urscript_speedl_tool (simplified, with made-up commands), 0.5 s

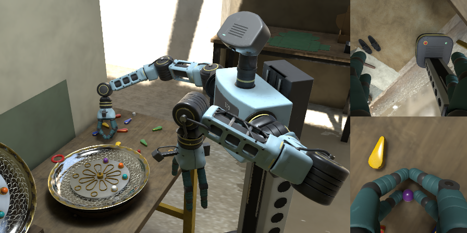R -313 891 1346, 4 90 -43, -100 0 -9, 0, tips 19 -5 131, 19 7 131, -19 14 131, -19 -16 131. L 40 584 655, 0 100 0, -27 0 96, 112, tips 19 66 131, 19 -66 131, -19 -66 131, -19 66 131. Base. Camera 919, 0 50 87, 100 -1 0

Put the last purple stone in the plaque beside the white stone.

right: speedl(in_tool([0.202, 0.003, -0.068, 0.00, 0.00, 0.00]), a=5)
right: rq_move(255)
right: set_thumb([0.000, 0.000, 0.000])
right: set_index([0.000, 0.000, 0.000])
right: set_middle([0.000, 0.000, 0.000])
right: set_ring([0.000, 0.000, 0.000])
left: speedl(in_tool([0.000, 0.000, 0.000, 0.00, 0.00, 0.00]), a=5)
left: rq_move(0)
left: set_thumb([0.000, 0.000, 0.000])
left: set_index([0.000, 0.000, 0.000])
left: set_middle([0.000, 0.000, 0.000])
left: set_ring([0.000, 0.000, 0.000])
set_base([0.000, 0.000, 0.000])
